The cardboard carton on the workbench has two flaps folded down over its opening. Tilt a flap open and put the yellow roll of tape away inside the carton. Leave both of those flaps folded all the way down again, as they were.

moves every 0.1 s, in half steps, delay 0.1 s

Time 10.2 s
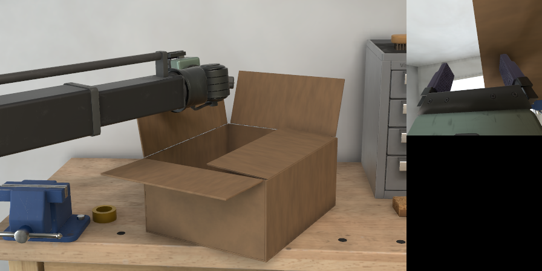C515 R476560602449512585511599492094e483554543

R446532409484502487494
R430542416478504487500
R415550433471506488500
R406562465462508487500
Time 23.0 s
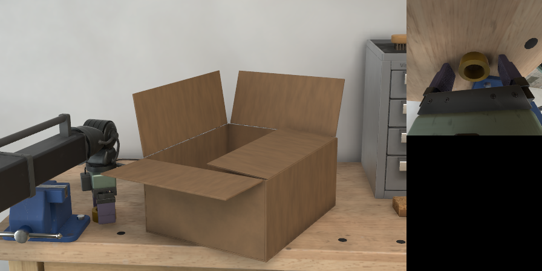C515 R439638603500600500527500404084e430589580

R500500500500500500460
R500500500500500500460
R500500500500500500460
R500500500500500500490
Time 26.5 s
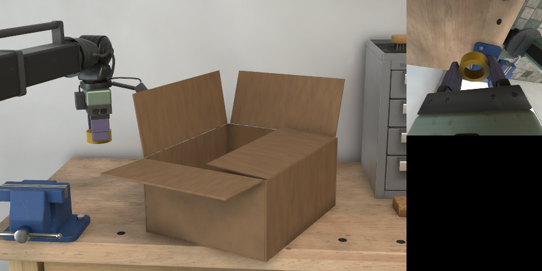C515 R439591603500600500527500404054e430542580

hold
R508498471493492494500
R517498439488482487500
R528496413484474483500
R537494399479470480500
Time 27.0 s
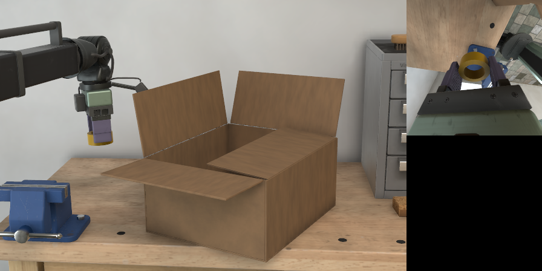C515 R442591594507600495535493407054e429542572

R550492398478468478500
R560488403480466476500
R570486411480468478500
R582486426482468481500
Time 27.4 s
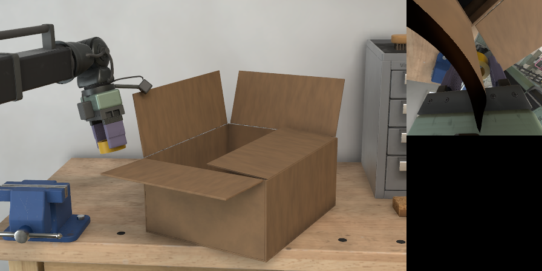C515 R454589572526595484554472421054e431542556

R596492449486470491500
R602496476489472500500
R600504514495476509500
R592510547500482517500
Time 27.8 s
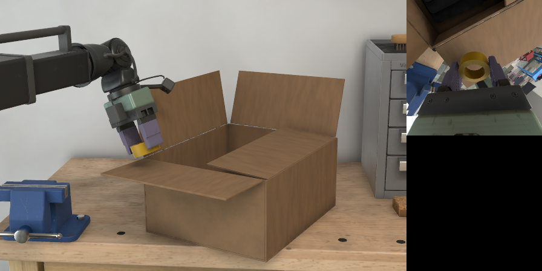C515 R475587564533593482569464438054e448542552

R580514571505486524500
R568514585509490527500
R559510593512494525500
R551506596514496524500
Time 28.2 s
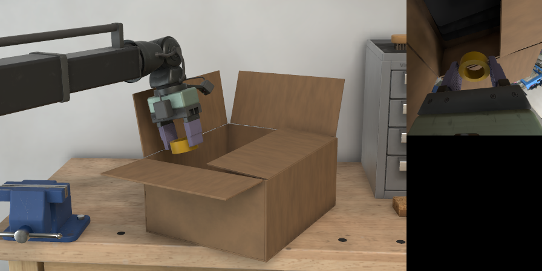C515 R491590580517598488580480444054e471542568

R541504587515496520500
R534502575513498516500
R523502551511498511500
R515502531507498508500
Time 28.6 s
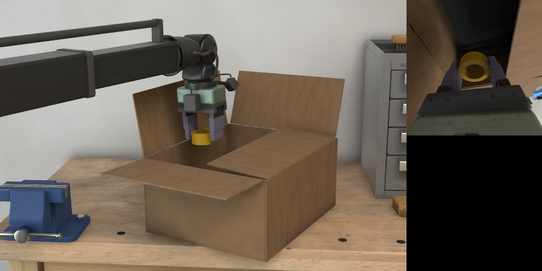C515 R500591598502600498583497445054e484542580

R505500513
hold
R498500501
hold
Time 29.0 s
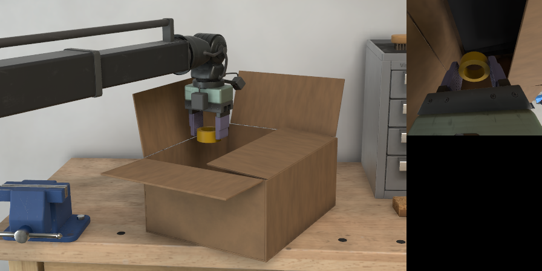C515 R501591601500600500584500445054e486542581

hold
R500506500e500506500
R500518500e500518500
R500530500e500530500
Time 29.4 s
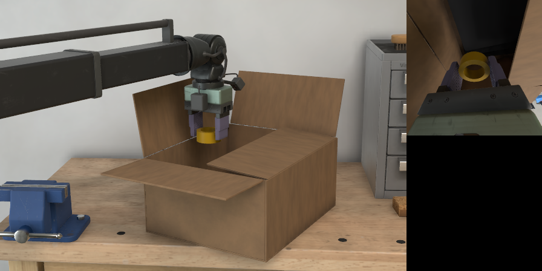C515 R501593601500600500584500445054e486544581

R500542500e500538500
R500552500e500542500
R500558500e500544500
R500554500e500542500
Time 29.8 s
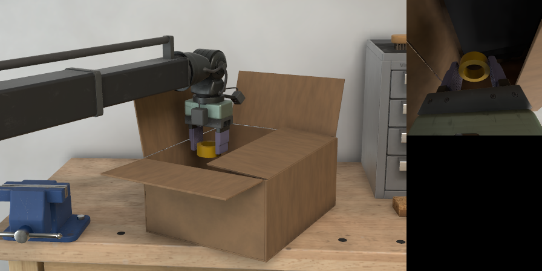C515 R501602601500600500584500445054e486553581

R500556500e500542500
R500558500e500542500
R500556500e500542500
R500556500e500542500
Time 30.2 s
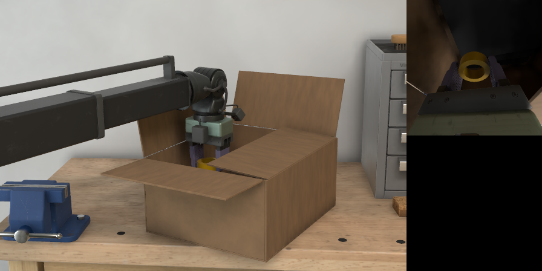C515 R501612601500600500584500445054e486563581

R500556500e500542500
R500556500e500542500
R500556500e500542500
R500556500e500542500
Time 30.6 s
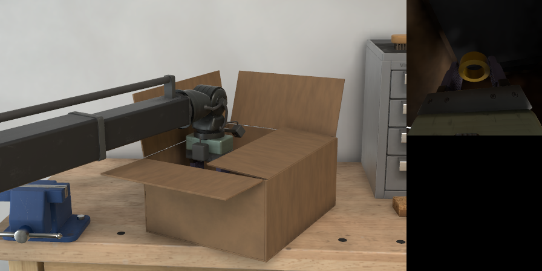C515 R501622601500600500584500445054e486573581

R500554500e500542500
R500546500e500542500
R500532500e500532500
R500514500e500514500
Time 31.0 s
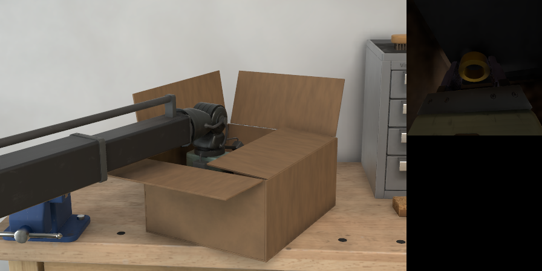C515 R501631601500600500584500445054e486582581

hold
hold
hold
R500502500
R500504500
